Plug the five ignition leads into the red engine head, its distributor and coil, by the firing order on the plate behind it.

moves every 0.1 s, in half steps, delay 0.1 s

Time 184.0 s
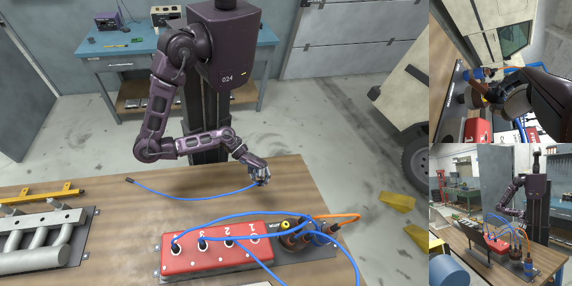C551 R540654330514572432591464481012t513526604i520552605m506549605r491536547l482535543e446625350

R487494456469492525500
R487494456470492526500
R488496453471492528500t499513496i499495498m499493497
R489496450474492529500t498511497i499496499m499494498
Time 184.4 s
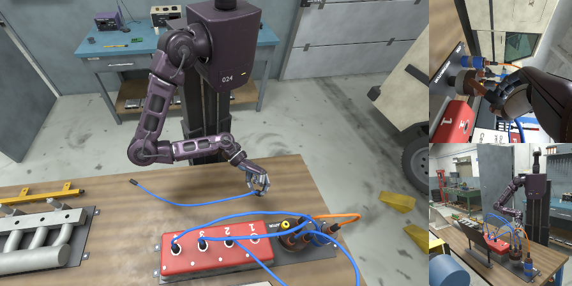C551 R536652320508558419597477494012t513526604i520552605m506549605r491536547l482535543e445621344

R489500446476492530500e502474464
R491502441476494530500m499494497e503472463
R490504430482496523500t498512496
R492508418t498514495i499494498
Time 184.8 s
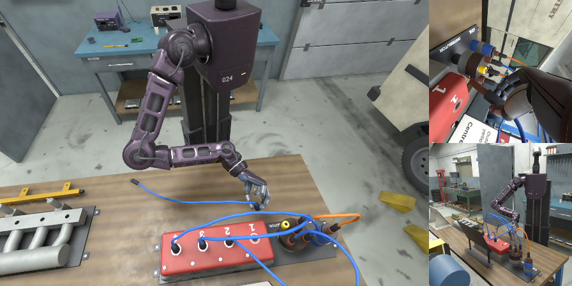C551 R534652309502545411600495500013t513525604i520552605m505549605r491536547l482535543e445616338

R495510421t499516495i499493498m500493497
R497508435500500500500t499517494i499493497m500492496
R501504458
R501502482t498517494
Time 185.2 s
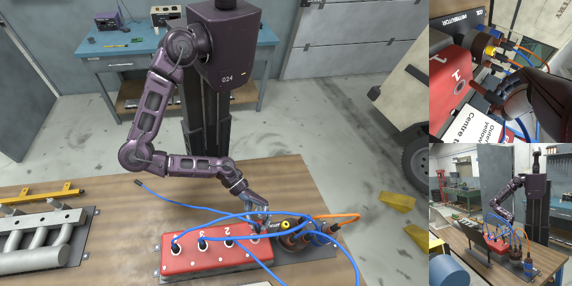C551 R532653294501542409600500501012t513525604i519552605m506548604r491536547l482535543e445612333

hold
hold
hold
hold
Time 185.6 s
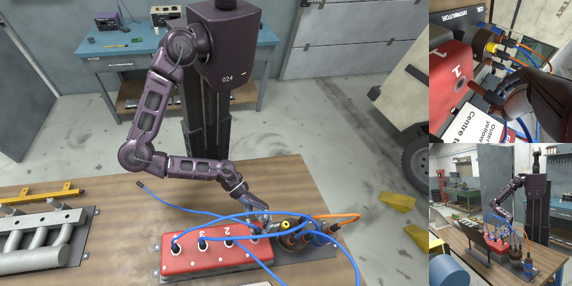C551 R532654291501542409600500501015t513524604i520553604m506550605r491536547l482535543e446612333

hold
R503500503
hold
R502498504
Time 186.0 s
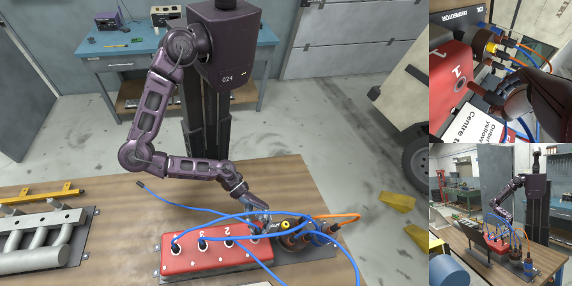C551 R533654291501542409600500501016t513523604i520553604m506550605r491536547l482535543e446612333

R502498504
hold
hold
R503502501500500511500
R504504498502500519500
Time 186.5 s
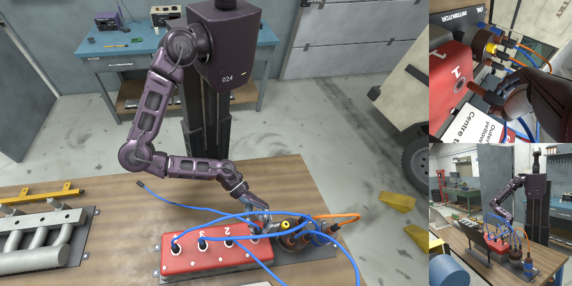C551 R533654291501542409600500501016t513523605i520553604m506550605r491536547l482535543e446612333

R504506498501500522500
R503506501502500519500
R503504503501500513500
hold
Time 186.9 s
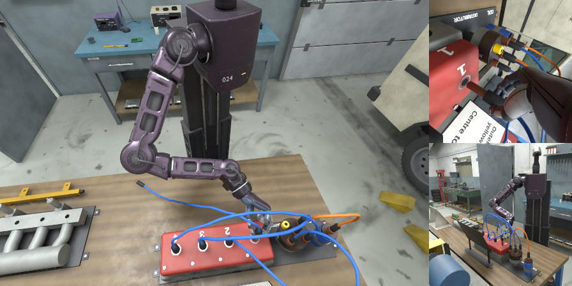C551 R533655291496542410599513501016t513523605i520553604m506550605r491536547l482535543e448611330

hold
hold
hold
hold
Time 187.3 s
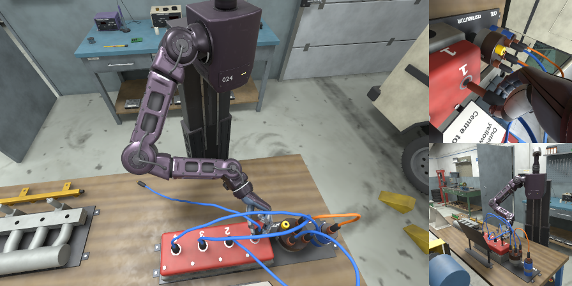C551 R533655291495542410599515501016t513523605i520553604m506550605r491536547l482535543e449611330

hold
hold
R500506500502500499500
R501512497504500498500
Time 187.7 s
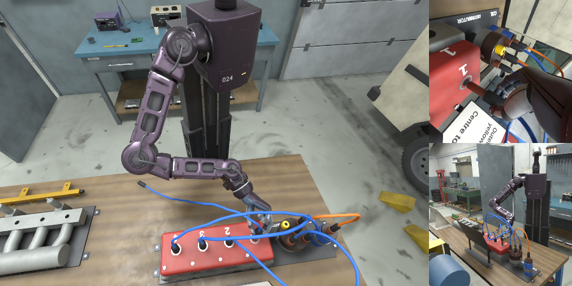C551 R533655291495542410599515501016t513523605i520553604m506550605r491536547l482535543e449611330

R502514499
R501514502
hold
hold
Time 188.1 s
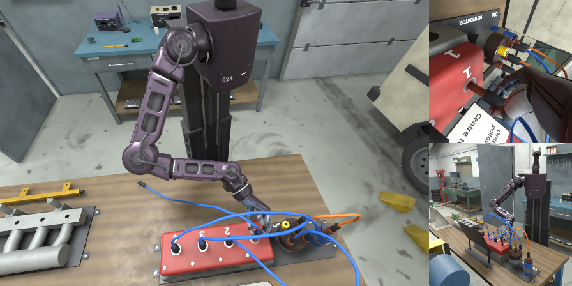C551 R533658291495544410599514501016t513523605i520553604m506550605r491536547l482535543e449612331

R501500502
hold
hold
hold
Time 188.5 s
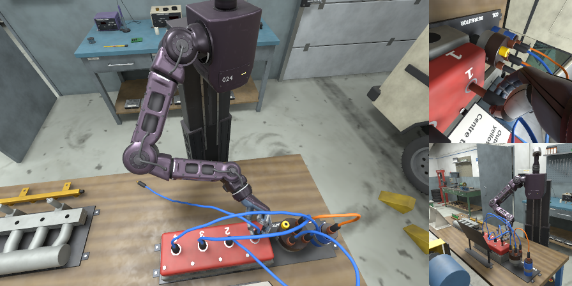C551 R533658291495544410599514501016t513523605i520553604m506550605r491536547l482535543e449612331

hold
hold
hold
R503508501t502533485i498486495m498484492r500500501
R501516502t506546470i497478490m497477485l500500501
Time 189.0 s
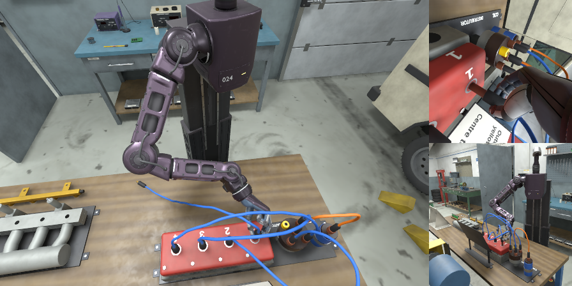C551 R533658291495544410599514501016t513523605i520553604m506550605r491536547l482535543e449612331

R498522501t507549465i496476488m497475483
R498522501i497475488m497474483r500501500
R496526500l500500499e503506503
R496530500e503506503
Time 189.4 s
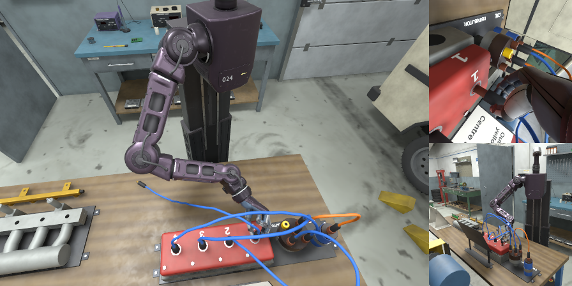C551 R533661291495544410599514501014t512525604i520553604m505550605r491536548l482535544e450613332

R495530498i497474487r500500499e504508505
R496536500e506512508
R495542498t510548464e506512508
R494534496
